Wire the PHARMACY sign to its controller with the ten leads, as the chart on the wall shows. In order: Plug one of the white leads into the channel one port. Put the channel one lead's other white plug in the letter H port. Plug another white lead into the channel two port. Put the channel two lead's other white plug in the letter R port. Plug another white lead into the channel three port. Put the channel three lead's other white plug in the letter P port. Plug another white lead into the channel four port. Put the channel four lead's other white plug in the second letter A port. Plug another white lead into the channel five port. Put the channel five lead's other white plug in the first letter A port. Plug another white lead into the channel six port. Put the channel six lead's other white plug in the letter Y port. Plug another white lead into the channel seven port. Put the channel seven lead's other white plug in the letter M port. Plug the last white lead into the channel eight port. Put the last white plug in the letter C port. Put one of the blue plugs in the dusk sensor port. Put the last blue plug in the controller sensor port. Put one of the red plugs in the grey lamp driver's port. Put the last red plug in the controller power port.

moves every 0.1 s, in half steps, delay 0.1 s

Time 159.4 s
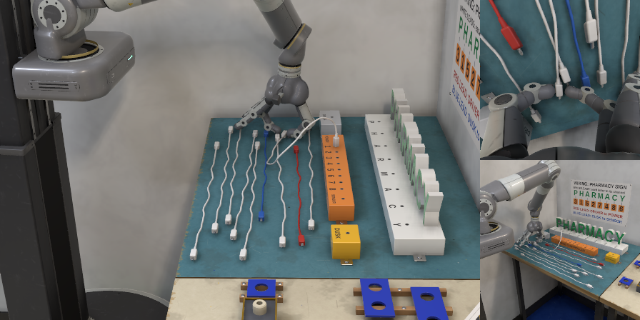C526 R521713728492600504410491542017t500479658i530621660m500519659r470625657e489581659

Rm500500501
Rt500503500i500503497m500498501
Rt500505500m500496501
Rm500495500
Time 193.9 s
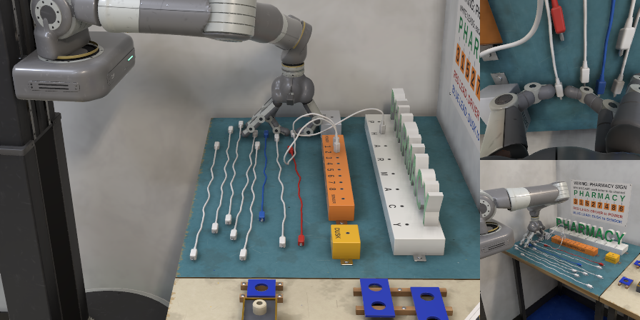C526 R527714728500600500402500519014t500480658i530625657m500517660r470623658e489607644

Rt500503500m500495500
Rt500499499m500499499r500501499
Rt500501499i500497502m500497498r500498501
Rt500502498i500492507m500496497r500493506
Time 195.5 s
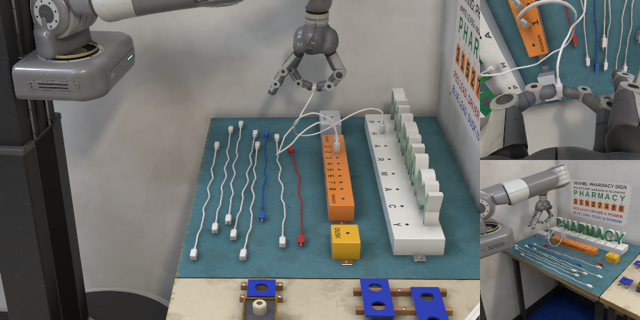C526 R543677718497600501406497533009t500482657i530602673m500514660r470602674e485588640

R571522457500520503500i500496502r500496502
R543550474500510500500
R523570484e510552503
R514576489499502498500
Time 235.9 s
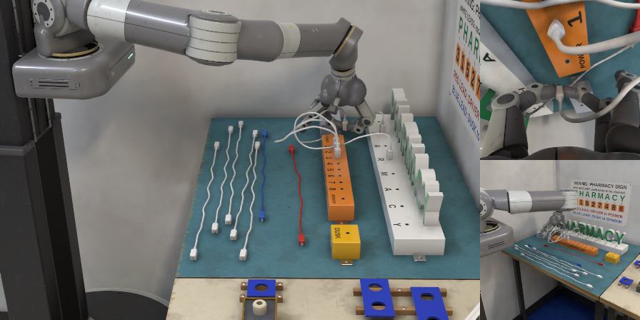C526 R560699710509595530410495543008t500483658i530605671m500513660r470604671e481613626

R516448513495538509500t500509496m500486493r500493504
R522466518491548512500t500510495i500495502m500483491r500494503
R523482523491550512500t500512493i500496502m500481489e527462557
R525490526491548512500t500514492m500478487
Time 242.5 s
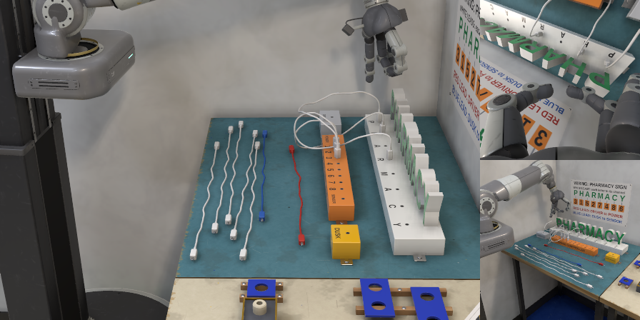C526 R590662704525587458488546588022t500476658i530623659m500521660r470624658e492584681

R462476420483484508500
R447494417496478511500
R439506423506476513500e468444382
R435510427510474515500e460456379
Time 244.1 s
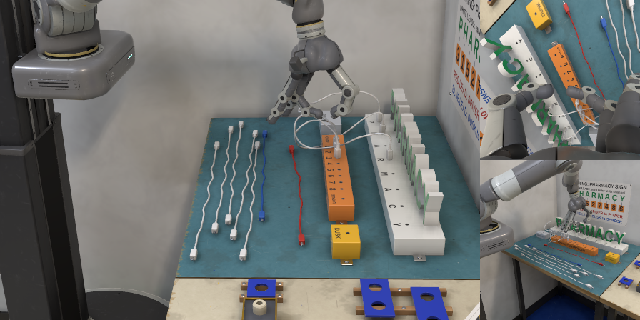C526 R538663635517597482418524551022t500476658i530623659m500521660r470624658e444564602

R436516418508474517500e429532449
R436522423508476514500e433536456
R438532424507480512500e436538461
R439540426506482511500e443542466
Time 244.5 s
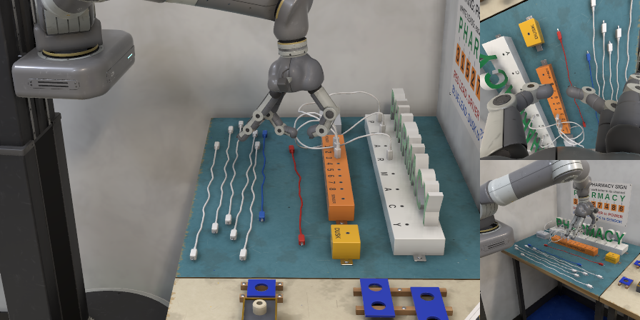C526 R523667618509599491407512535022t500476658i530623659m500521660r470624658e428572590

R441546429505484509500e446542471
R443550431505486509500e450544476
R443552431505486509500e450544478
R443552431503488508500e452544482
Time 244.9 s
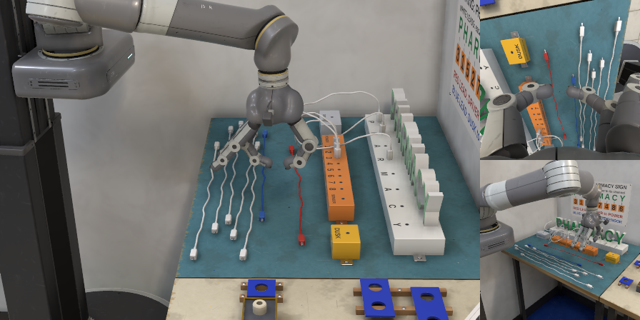C526 R511675604504600496403505523022t500476658i530623659m500521660r470624658e415581584

R444552432503488508500e455544485
R446554435503486508500e459548487
R450558440502488506500e464544490
R465566459501492504500e479544493
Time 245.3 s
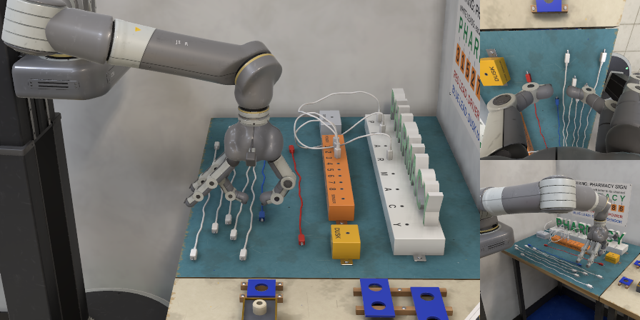C526 R497688587497600500401497512022t500476658i530623659m500521660r470624658e404592580

R481570479500496503500e496546495
R494564492e505544496
R499550498e509534498
R498528501e505518496
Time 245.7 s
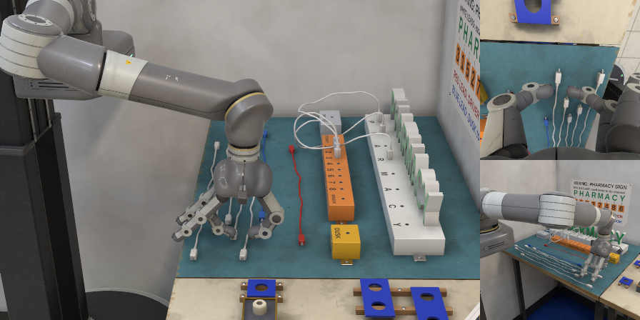C526 R492703581495600501400495507022t500476658i530623659m500521660r470624658e402602579

hold
hold
hold
R502516499500506500500
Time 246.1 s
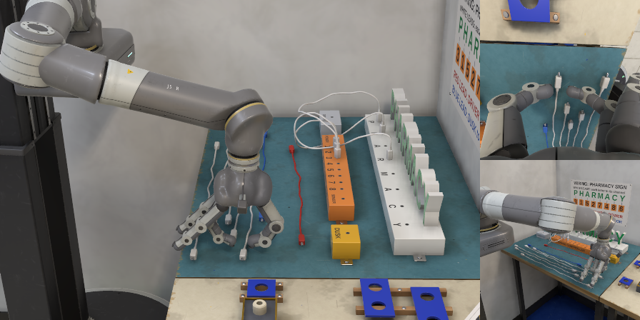C526 R492707581495600500400495507022t500476658i530623659m500521660r470624658e402604578

R502530499500512500500
R500534500
R500528500500502500500e503524500
R500514500
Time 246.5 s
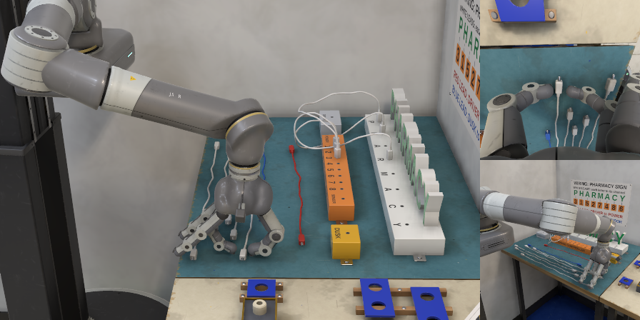C526 R492712581495600501401495513022t500476658i530623659m500521660r470624658e404607579

R498506501
hold
hold
Rt500503501i500502498m500495500r500501499
hold
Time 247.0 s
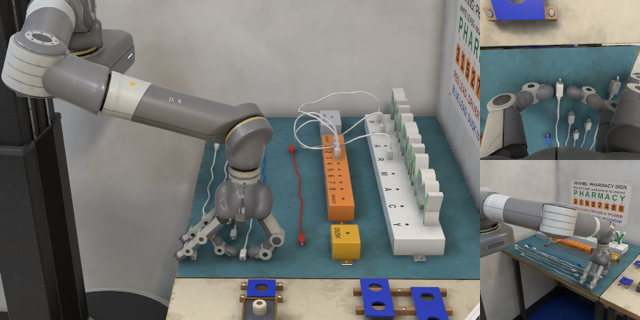C526 R492713581495600500401495513021t500477657i530623659m500521660r470624658e403609579

Rt500503501m500495500
Rt500503501m500495500
Rt500503501m500495500
Rt500503501m500495500
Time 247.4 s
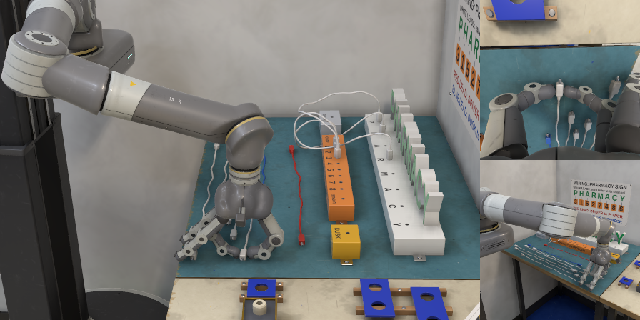C526 R492713581495600500401495513013t500480657i530622659m500516660r470623659e403609579

Rt500499500i500502498m500499499
Rt500501499i500499500m500496497r500499500
Ri500495504m500495496r500494505
Ri500493506m500495497r500492507
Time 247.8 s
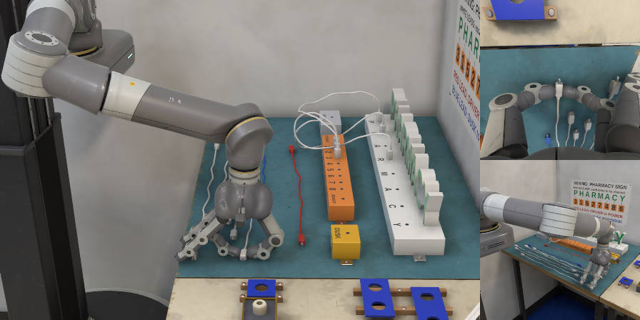C526 R492714581495600500401495513010t500480657i530621661m500514660r470622660e403609579

R498494501t500503500i500494505m500495498r500493505
R498480501i500495504r500494504
R508460504i500495503r500495504
R519440508500498500500t500503499i500497502m500494498r500493504e514464502
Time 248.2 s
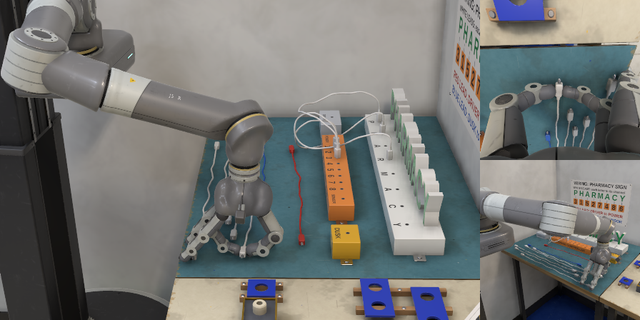C526 R492711581495600501401495513009t500481657i530611668m500513660r470611668e403607579

R530428515501496502500i500498501r500494504e521460504
R535424518501494502500t500503499i500495503e528456506
R547432524500490500500i500496502r500496502e540458509
R566446532500484500500i500496502r500498501e557474511
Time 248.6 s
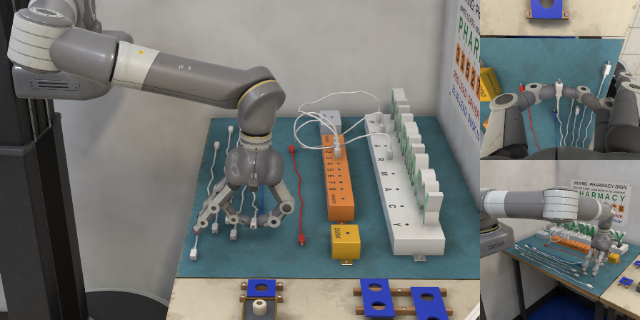C526 R499695584495600500401495509009t500481657i530606671m500513660r470605672e407598579

R578466538501480502500i500496502e575492515
R586482541500478500500i500495502r500498501e583504518
R589492545500476500500e584512523
R589496545500476500500i500495502e585516527
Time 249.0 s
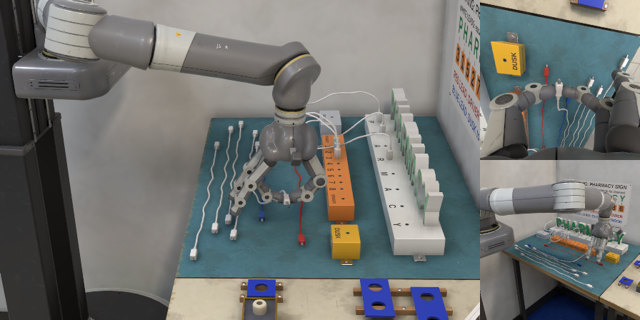C526 R517688593495600500400495494009t500481657i530600674m500513660r470602674e423595583

R590496546499476498500i500495502r500498501e583516531
R589494545499476498500e581520535
R585500543499478498500
R581512541499480498500
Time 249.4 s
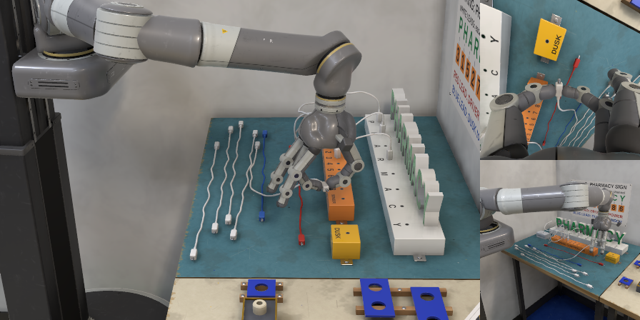C526 R537687603494600499403494475009t500481657i530595676m500513660r470600675e442599590

R567528534499486498500
R547546524500494497500
R532554515500498497500e529542520
R524548511
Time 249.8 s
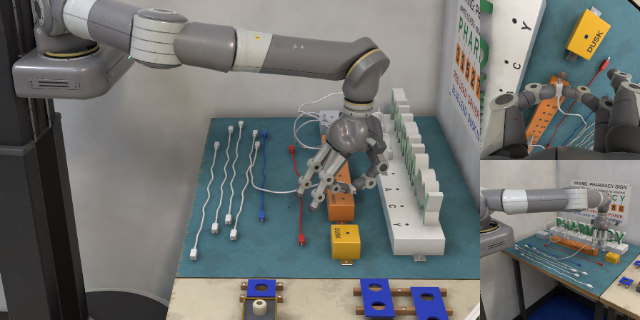C526 R550695610494600499406494466009t500481657i530595676m500513660r470600675e457605599

R517534509
hold
hold
hold
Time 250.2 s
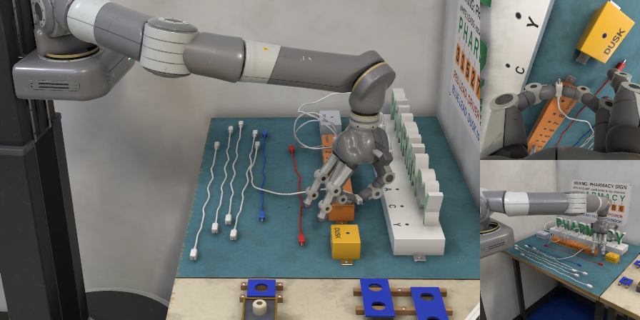C526 R553700611495600499406494466009t500481657i530595676m500513660r470600675e461610602

R500500500
R500508500
R499518498
R499524498
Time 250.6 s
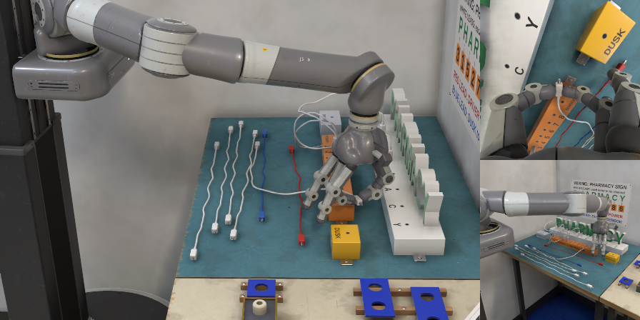C526 R553702611495600499406495466009t500481657i530595676m500513660r470600675e461610602

R499522498497500500500
R499520498496500498500
R500522503495500497500e496514498
R497518505492500496500
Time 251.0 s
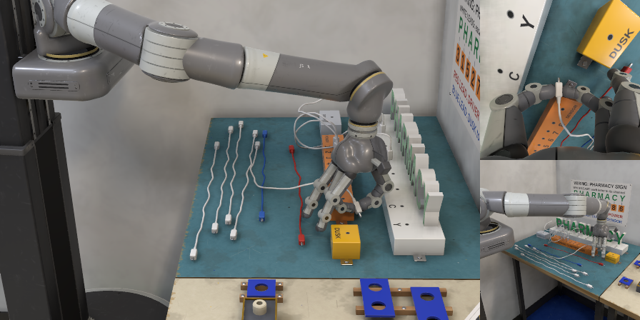C526 R553706610496600497406495467009t500481657i530595676m500513660r470600675e461612602

R496510508489500496500
R496506508490500497500
R499502506496500498500
hold
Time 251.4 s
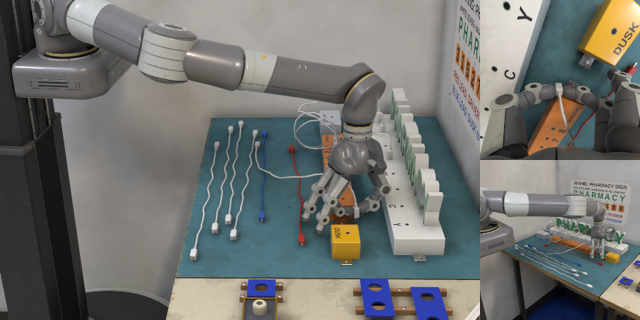C526 R552709612498599490406495467009t500481658i530595676m500513660r470600675e460613602

R500498500
Rt500504498r500498500
Rt500505498m500493497r500499500
R501488494t500509495i500505498m500486492r500502499
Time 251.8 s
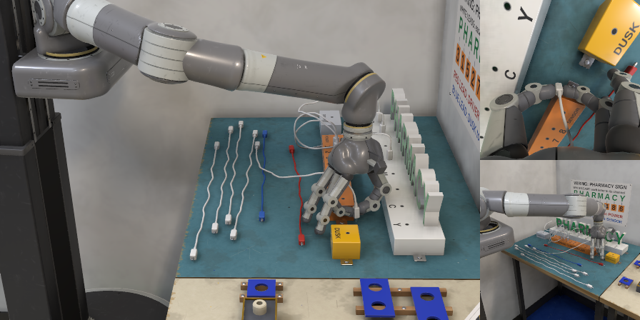C526 R552709612498600490406495467009t500481658i530595676m500513660r470598675e460613602

R504472486t500515492i500506497m500478486
R504446486t500517490i500503499m500474483r500499500
R500426497501500502500i500499501
R493416523505498503500i500496502r500497501e491456495
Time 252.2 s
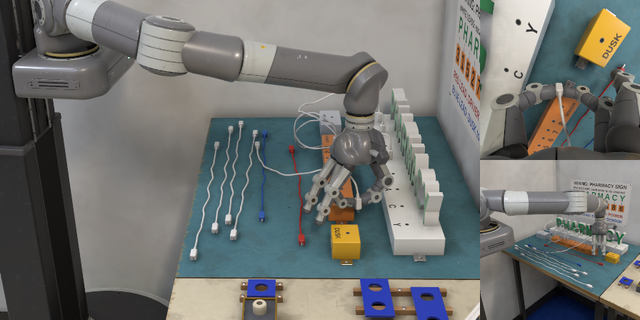C526 R553700610498600490406495467006t500482657i530599674m500512660r470599675e460609601

R482420552509496505500r500497501e492458496
R476434573513494507500i500497501e497464500
R473446585516494508500e498470501
R471464592517494509500e504480505
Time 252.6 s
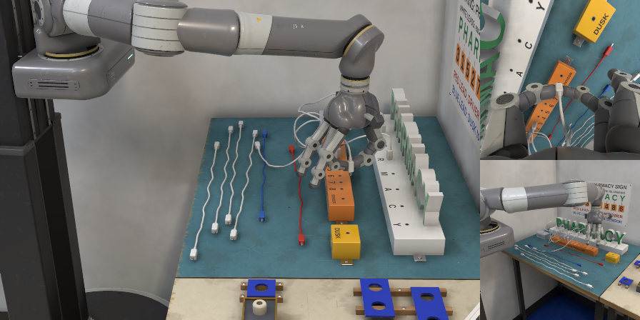C526 R549684622496600498407495463006t500482657i530595676m500512660r470596675e458599600

R467484597520494510500e507494505
R470496600521492511500e508506507
R471502602521492511500e513510510
R494510599517494509500e529518523
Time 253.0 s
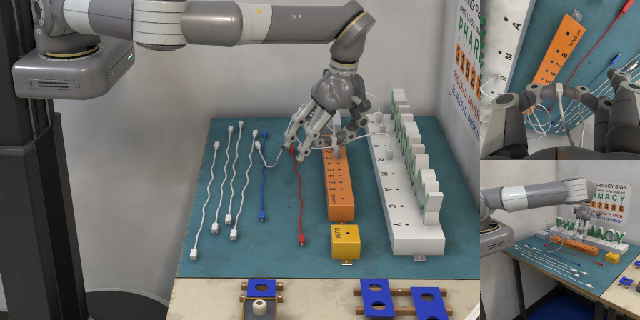C526 R542680644489599511409495458006t500482657i530595676m500512660r470595676e458597601

R523520594515494506500e549534540
R538538574512496506500
R538554549
R525558526
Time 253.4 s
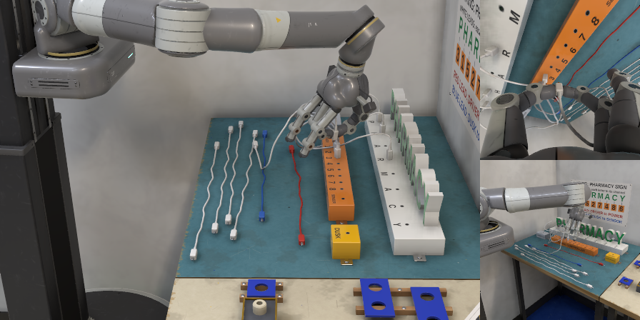C526 R546685661484597520411495454006t500482657i530595676m500512660r470595676e467603608

R509554508
R500536500
hold
R502500499
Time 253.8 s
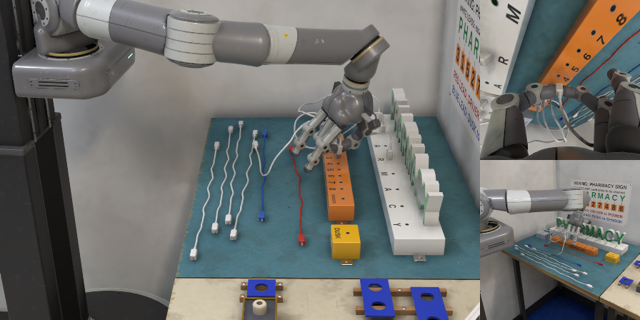C526 R549696664483596521411494454006t500482657i530595676m500512660r470595676e471609613

hold
R500500500
hold
R500500500499500498500
R500504500491498495500e499498498
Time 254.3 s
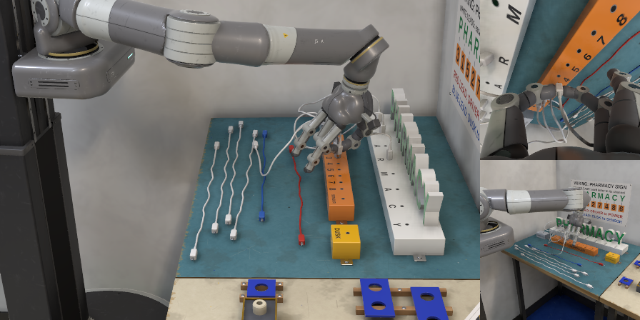C526 R549696664484597521411495455006t500482657i530595676m500512660r470595676e471609612

R498506501481498492500
R497506502477500490500
R498508501479500489500
R498510501484500492500
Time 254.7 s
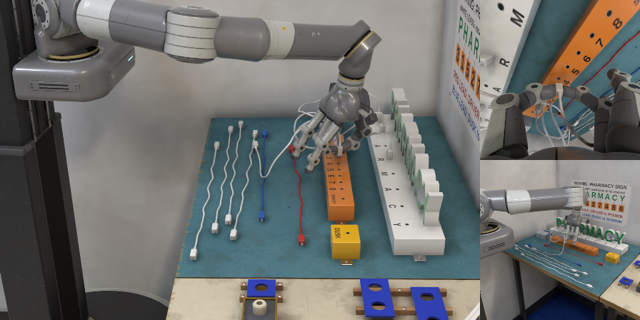C526 R549697664488599511411495454006t500482657i530595676m500512660r470595676e471606613

R498512501488500494500
R500512500
R500512500497500500500
R500508500
